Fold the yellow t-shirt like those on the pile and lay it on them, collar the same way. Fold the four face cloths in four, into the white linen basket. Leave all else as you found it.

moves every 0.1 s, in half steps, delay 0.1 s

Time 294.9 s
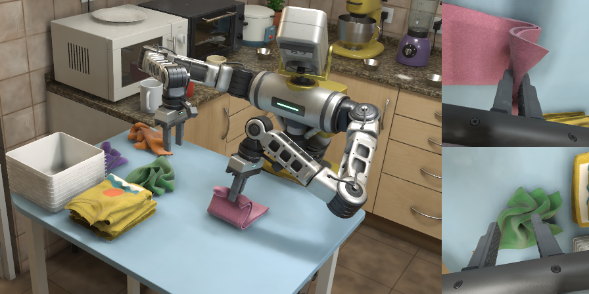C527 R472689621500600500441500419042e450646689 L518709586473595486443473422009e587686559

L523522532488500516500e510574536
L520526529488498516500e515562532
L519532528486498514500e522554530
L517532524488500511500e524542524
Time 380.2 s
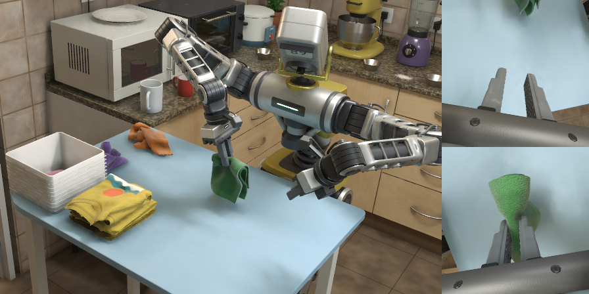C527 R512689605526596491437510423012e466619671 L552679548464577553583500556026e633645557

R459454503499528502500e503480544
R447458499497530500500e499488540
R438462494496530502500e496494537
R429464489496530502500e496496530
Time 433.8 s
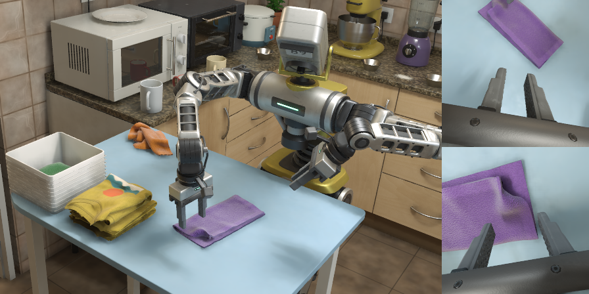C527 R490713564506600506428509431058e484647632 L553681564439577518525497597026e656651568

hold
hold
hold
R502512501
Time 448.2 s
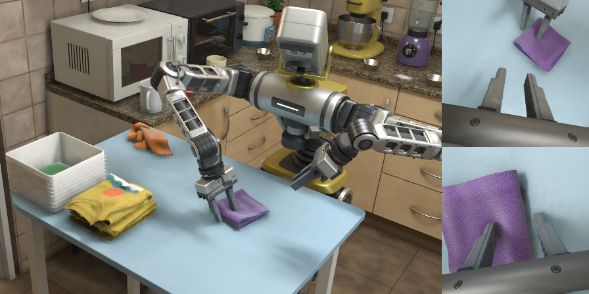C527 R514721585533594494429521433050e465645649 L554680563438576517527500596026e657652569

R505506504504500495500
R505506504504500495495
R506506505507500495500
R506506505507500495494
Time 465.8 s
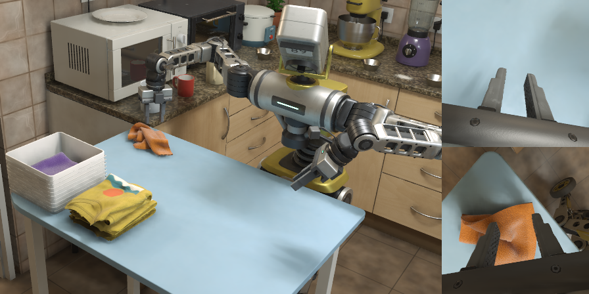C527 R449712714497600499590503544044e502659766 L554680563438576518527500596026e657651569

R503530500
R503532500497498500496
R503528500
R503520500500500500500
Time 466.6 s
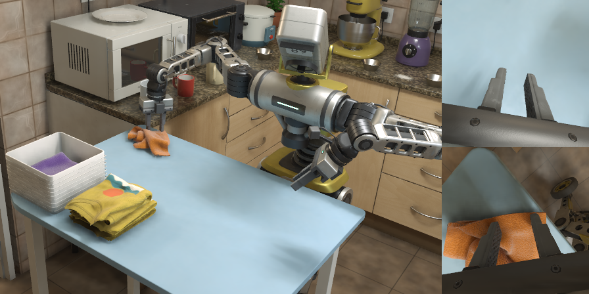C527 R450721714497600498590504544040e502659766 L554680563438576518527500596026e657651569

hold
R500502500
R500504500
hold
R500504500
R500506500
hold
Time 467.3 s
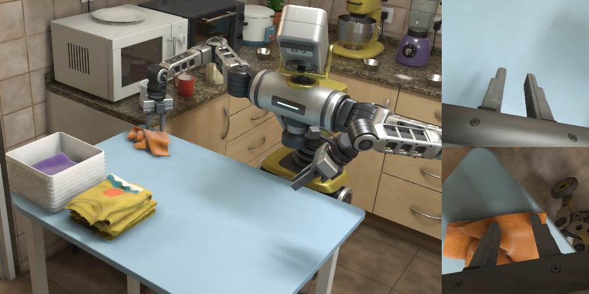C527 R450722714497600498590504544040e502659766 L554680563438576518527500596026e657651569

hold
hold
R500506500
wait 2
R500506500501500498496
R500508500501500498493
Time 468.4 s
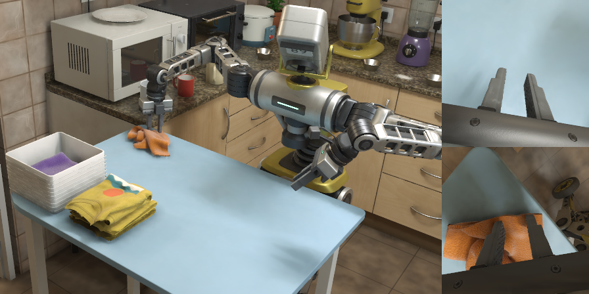C527 R449722713496600498590504544029e501658765 L554680563438576518527500596026e657651569

R494506498500500497492
hold
R497506498
R494506498500500500497
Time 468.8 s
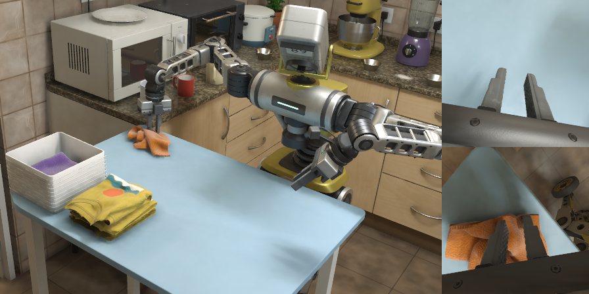C527 R448722713497600498590504544021e500659765 L554680563438576518527500596026e657651569

R494506498500500500492
R494506498
hold
R494506498501498498497
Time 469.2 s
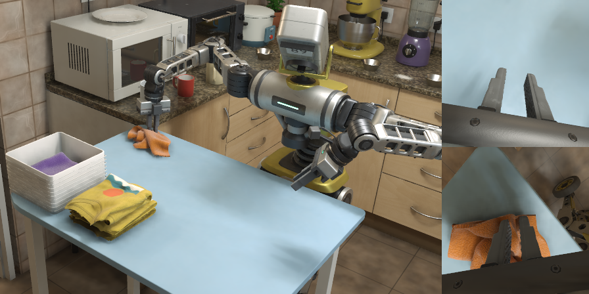C527 R448722712497600497590504544013e499659765 L554680563438576518527500596026e657651569

R494508498501498498495
R494506498
R495506496
R494508498500500500497
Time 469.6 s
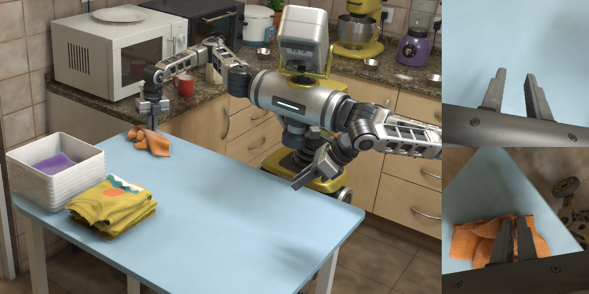C527 R447722712497600498589504545007e498659764 L554680563438576518527500596026e657651569

hold
hold
R498506499
hold
hold
R500508500
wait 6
R496490492501498498500 L496500502
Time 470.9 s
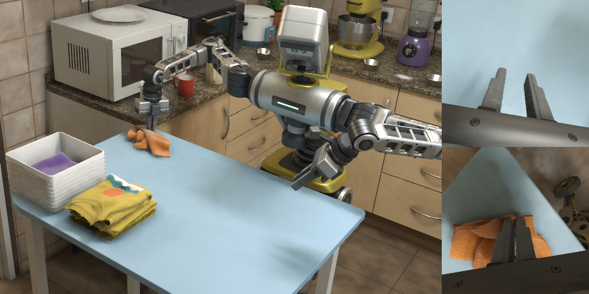C527 R446722712497600497589504544005e498659764 L554680563438576518527500596026e657651569

R493472484502494497500 L493500502502502501500
R488454470504490495500 L490502502502502504500
R486442460505488497500 L490502502502502504500
R481444454504484498500 L491500505502502504500
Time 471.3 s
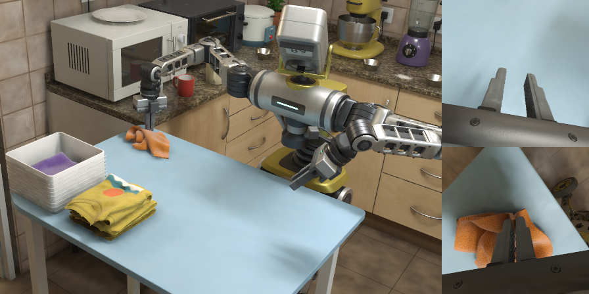C527 R445717709499600499588502548004e494658763 L552680563437575519528500596026e657651569

R477452448501480498500 L489500504503502505500
R475460442500476497500e436508462 L489500504503502505500
R474464436500474500500e434510455 L490502502502502504500
R471468433500474500500e435508450 L489502504502502504500
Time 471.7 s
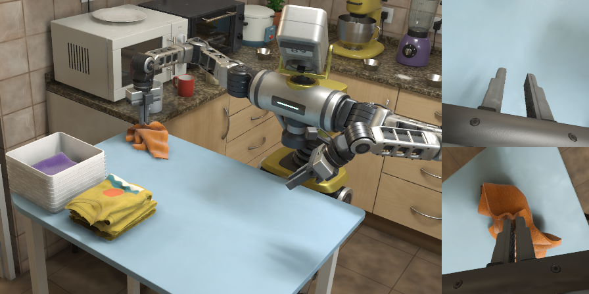C527 R441707699500600501582500557004e481658756 L551680564435573521529499596026e656651568

R473468432500474500500 L489502504502502504500
R474468430500472500500 L489502504502502504500
R474468430500468500500 L489500504502502507500
R473468428500466500500 L488500506502502507500
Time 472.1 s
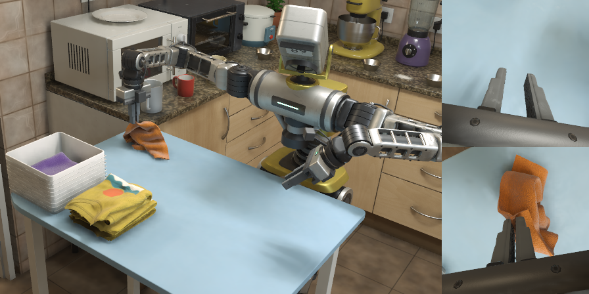C527 R435699683500600501567499574004e468660745 L548681565433571523531499595026e655651567

R474468423499464502500 L488502506503502505500
R478468421499464502500 L486502504503502505500
R483468425500464500500 L486500504502502507500
R490466436500462500500 L486500504502504507500
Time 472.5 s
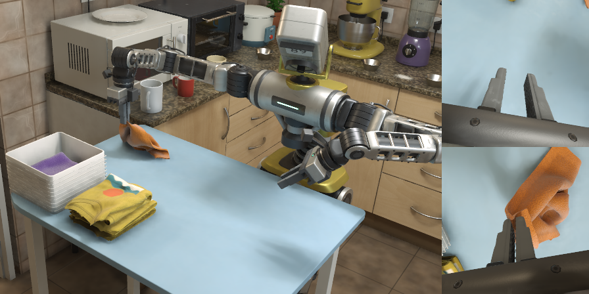C527 R429692667500600501546499589004e457660730 L545681566430567525533498594026e654651567

R496466448500462500500 L488502506
R503466461500464500500 L489502504502502504500
R509464469500464500500e491484467 L491502505502502504500
R513462474499462502500e494472475 L492500504502502504500
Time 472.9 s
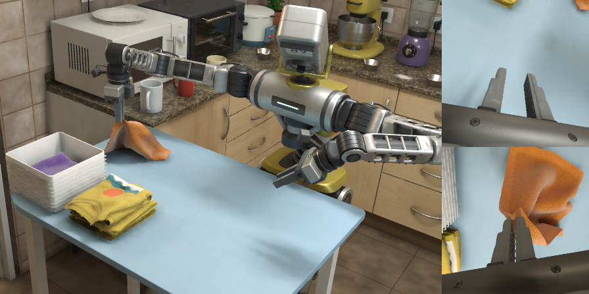C527 R428685656500600501521499598004e451659717 L542681567428564528535498594026e653651566

R514462476500462500500e498468483 L492500504502502504500
R514462476498462499500e498466480 L492500504502500504500
R513460477498462499500e499466482 L492502504502500504500
R515460478500464500500e503462484 L493502502500502503500
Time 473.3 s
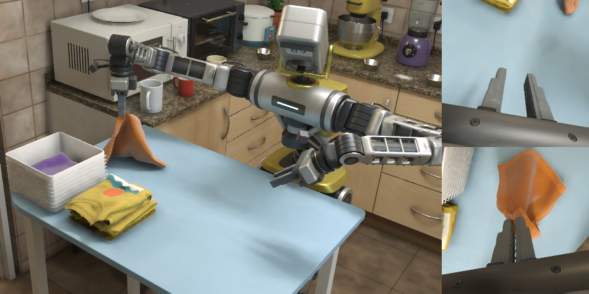C527 R431678651500600501497499600004e450653712 L541681568427562529536498593026e652651565

R516462480500464500500e504462485 L493502502500502503500
R516462480500462500500e504464483 L493500502502502504500
R518464481500462500500e503466480 L493500505
R519466479500464500500e505468481 L493500502502502504500
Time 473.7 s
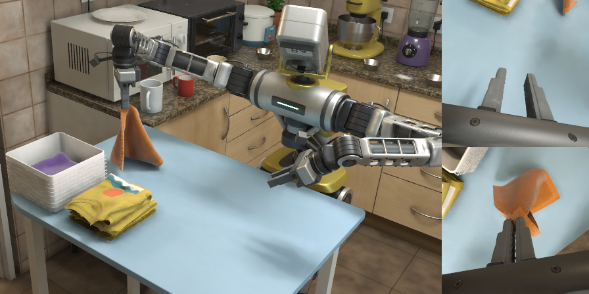C527 R434668646500600500466500594004e451645708 L539682569426559531537498593026e651651564

R519468479500464500500e507468482 L493500502502502504500
R519468479500462500500e507470482 L493500502
R519470479500462500500e506472479 L492500504502500504500
R520474478500462500500e506476479 L492502504502502504500
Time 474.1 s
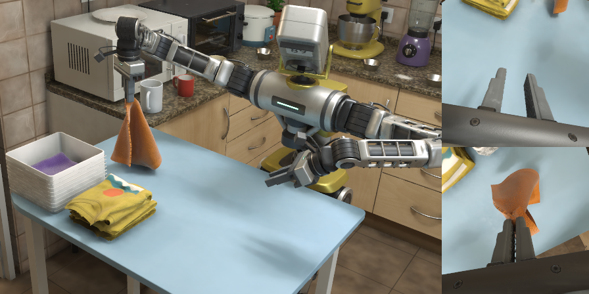C527 R438661641500600501442499582004e452638704 L538681569425557532538498592026e650651564

R520474478500464500500e506476479 L493500502502502504500
R523476478500464500500e508476481 L493500502
R523476478498462499500e508476481 L492500504500502503500
R523476478498462499500e507478478 L492502504502502504500
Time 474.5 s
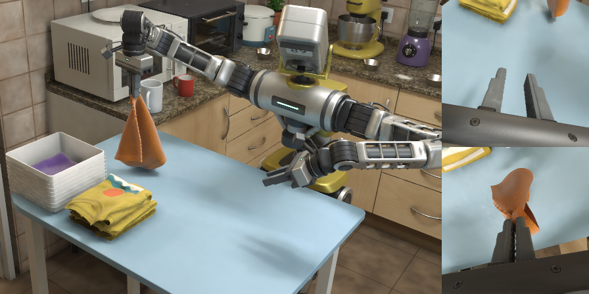C527 R442656637500600501425499566004e454633700 L536682570424555534539498592026e649651563

R523476478500464500500e509476479 L493500502
R525478479500464500500e509478476 L493500502502500504500
R526476477500462500500e510478478 L493500502502502504500
R526478477500462500500e512480479 L493502502
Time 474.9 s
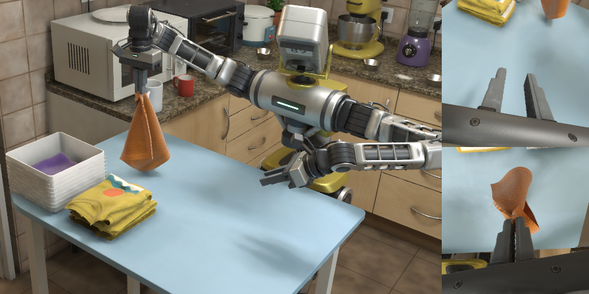C527 R447651632500600501410500543004e456628696 L535682570423553535540498592026e648651563

R523482480500466500500e511482480 L493500502500502503500
R514488488500478500500e506490489
hold
R500500500
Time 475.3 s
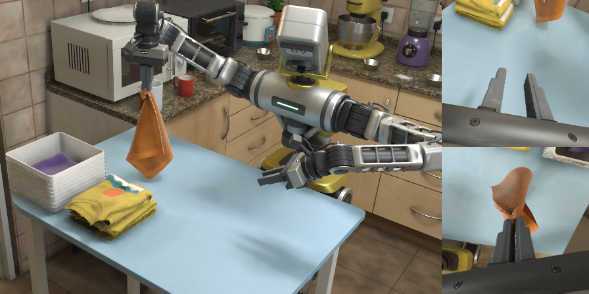C527 R453647628500600501402499518004e458624692 L533682571422551536541498591026e647652562

hold
hold
hold
R510494490501484498500 L496500502502500501500
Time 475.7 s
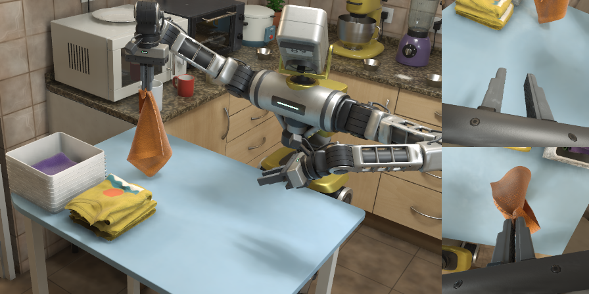C527 R453647628500600501402500518004e458624692 L533682571422551536541498591026e647652562

R521486481501468498500e509486482 L493502502502500504500
R526484477500462500500e515478481 L493502502502502504500
R525486479497464500500e516476487 L493500502
R522490479498464499500e517476485 L492498504500502503500
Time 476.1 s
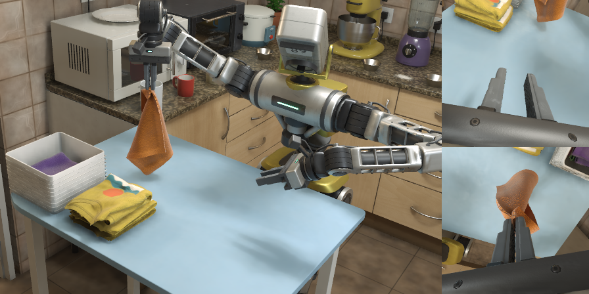C527 R456645625500600501400500500004e459622689 L532682571421549537542498591026e647652562

R522490479500462500500e517476485 L492500504502502504500
R523492478500462500500e518478484 L493502502502500504500
R523494478500462500500e518478484 L493502502502500504500
R522494479500464500500e518480484 L492500504502502504500
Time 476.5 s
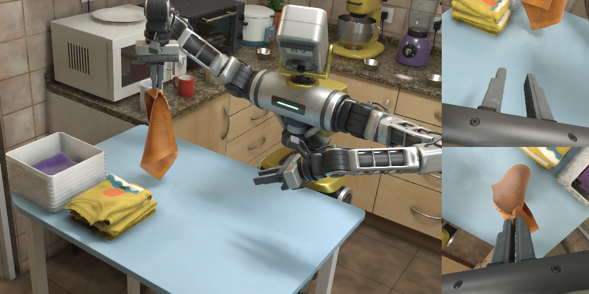C527 R461643620500600501404500473004e463617686 L530682572420547539543498590026e646653561

R522494479500464500500e518482484 L490500502
R522494476498462499500e515486481 L492502504500502503500
R522494476498462499500e515488481 L492500504502502504500
R523496478500462500500e518486481 L493500502502502504500
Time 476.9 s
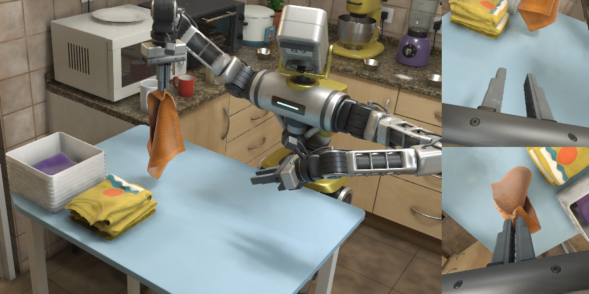C527 R465642616500600501413500451004e467613682 L529682573420545540544498590026e644653560

R523496478500462500500e515490478 L493500502502502504500
R520496478500464500500e509496479 L492500504
R519498479500464500500 L492502504502500504500
R521496481500462500500 L492502504502502504500
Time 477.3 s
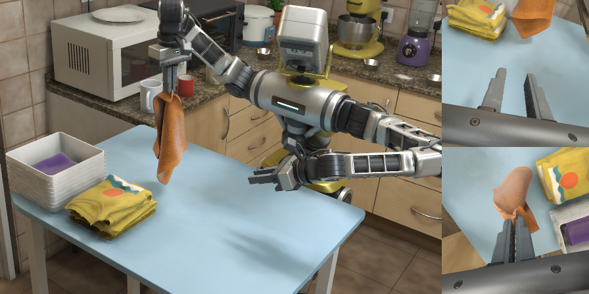C527 R470641611500600501432501427004e470611678 L527682573419542542545498589026e643654559

R521496481500462500500 L493500502502502504500
R518498481500464500500 L492500504
R515498484500464500500 L492500504500502503500
R515498484498462499500 L492502504502502504500
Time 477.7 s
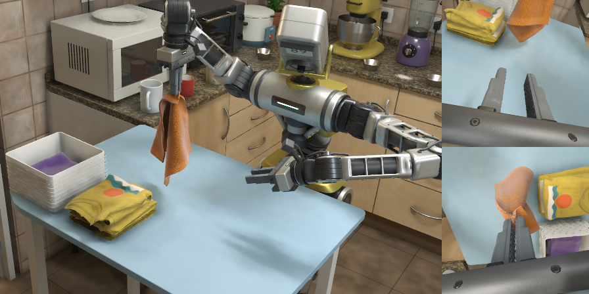C527 R474640606500600501454501411004e471612673 L525683574419539543546498589026e642655559

R514498486500462500500e513494487 L490502502502502504500
R513498487500462500500e517488491 L490500502502500504500
R512498489500464500500e512492492 L492500504502502504500
R512500489500464500500 L493500505502502504500
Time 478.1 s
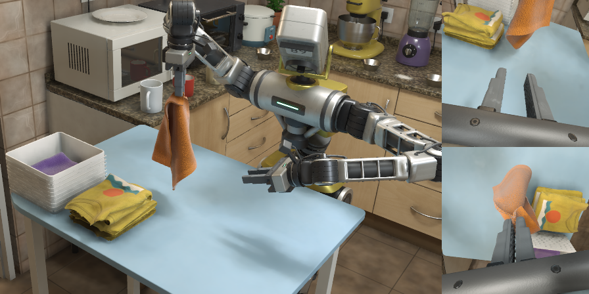C527 R477640603500600501480501402004e473611670 L523683575418536544547498588026e640656558

R512500489500462500500 L492500504502502504500
R512500489500462500500 L492500504
R510498490500462500500 L490500502502502504500
R510498490501464498500e510496490 L490502502502502504500
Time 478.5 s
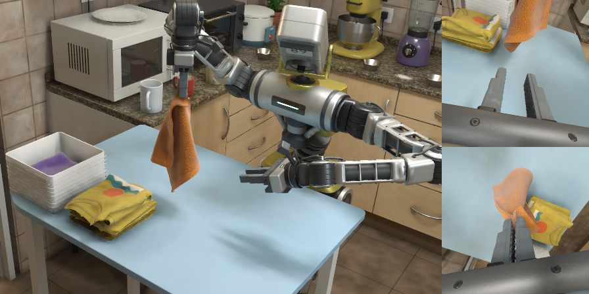C527 R480639601500600500507500400004e474611667 L522683576418534546548498588026e639657557

R510500490501464498500e515490494 L493502502502502504500
R510500490500462500500e511494493 L492500504502500504500
R509498492500462500500 L492500504502500504500
R506500492498464499500 L491500505502502504500
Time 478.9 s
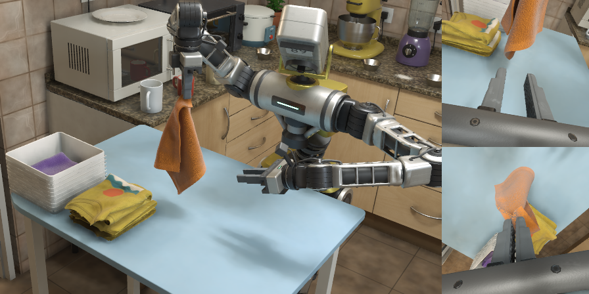C527 R482639599500600501533501406004e476610666 L520683576417530547549499587026e637659556

R506500492498464499500 L490502502502502504500
R508500493500462500500 L492502504502502504500
R508500493500462500500 L492500504502502504500
R507500495500462500500e508496496 L490500502502502504500
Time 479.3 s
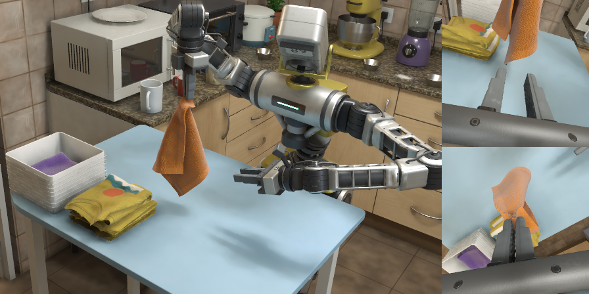C527 R483639597501600501557500418004e476612663 L518683577417527549550499586026e635661556

R504500495500464500500e513490500 L490500502
R502498497500472500500 L493500502500500503500
R501498498500480500500 L496500502500500503500
hold
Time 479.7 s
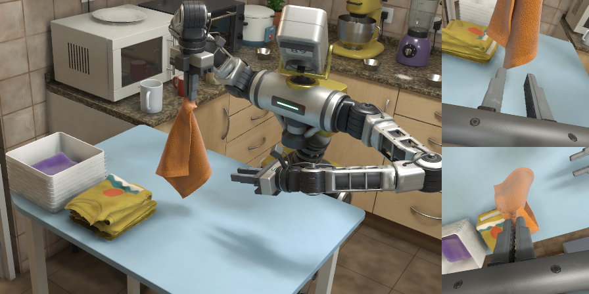C527 R484639596500600501576500435004e477611663 L516683578417525550551500586026e634662555

R500502500500496500500
hold
hold
R500498500
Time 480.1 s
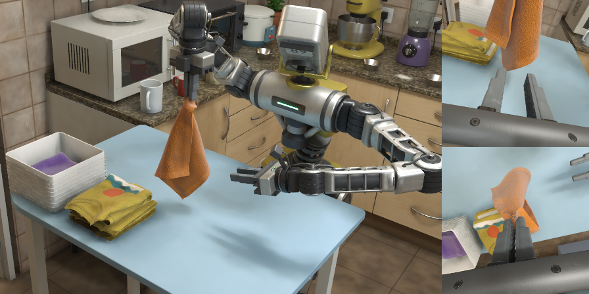C527 R484639596500600501579500438004e477611663 L516683578417524550551500586026e633662555

hold
hold
hold
hold
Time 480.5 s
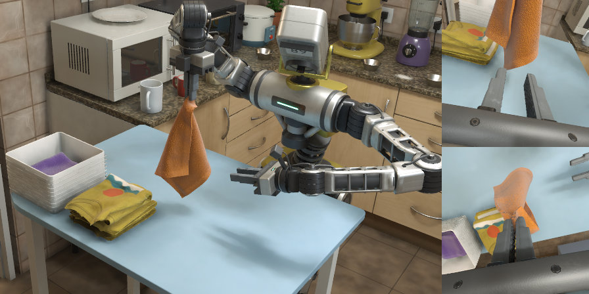C527 R484639596500600501579500438004e477611663 L516683578417524550551500586026e633662555

hold
hold
hold
hold
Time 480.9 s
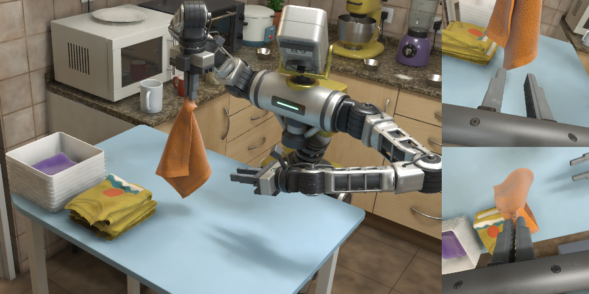C527 R484639596500600501579500438004e477611663 L516683578417524550551500586026e633662555

hold
hold
hold
hold
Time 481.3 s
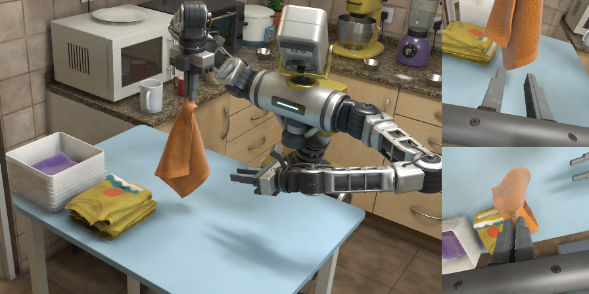C527 R485639596500600501579500438004e477611663 L516683578417524550551500586026e633662555

hold
hold
hold
hold
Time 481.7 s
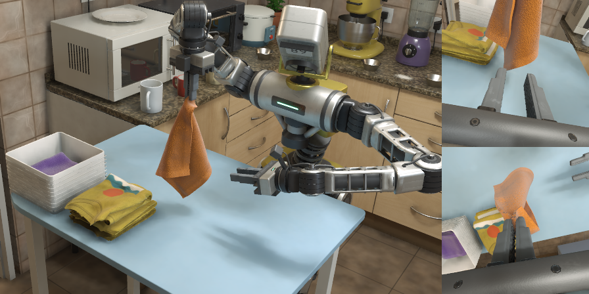C527 R484639596500600501579500438004e477611663 L516683578417524550551500586026e633662555

hold
hold
hold
hold
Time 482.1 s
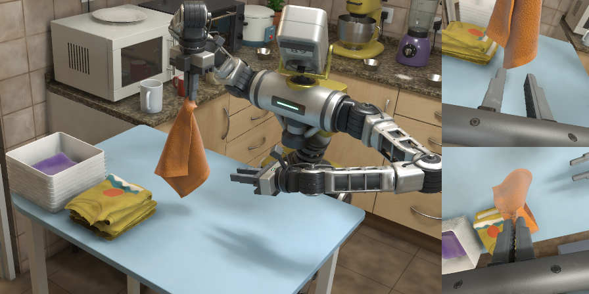C527 R484639596500600501579500438004e477611663 L516683578417524550551500586026e633662555

hold
hold
hold
hold
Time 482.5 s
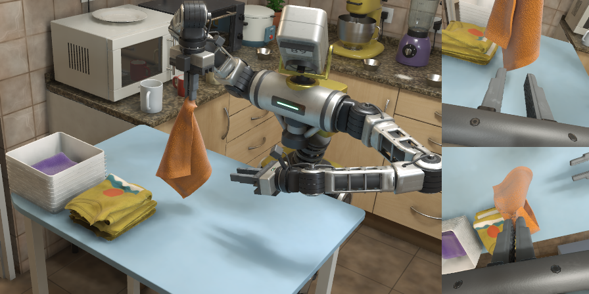C527 R484639596500600501579500438004e477611663 L516683578417524550551500586026e633662555

hold
hold
hold
hold
